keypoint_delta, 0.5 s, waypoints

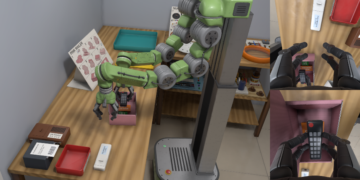R -37 966 1325, 0 100 1, 100 0 0, 35, tips 18 -25 146, 18 26 146, -18 26 146, -18 -25 146. L -115 892 1069, 0 100 0, -100 0 2, 42, tips 18 29 147, 18 -29 147, -18 -29 146, -18 28 147. Base. Camera 1070, 2 57 82, 100 -3 0

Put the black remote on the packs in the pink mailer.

R499567497513500497484500497t500512496i500483495m500484496r500516495 L500499501496501500505501500t500500500m500499500r500500500 B500500500
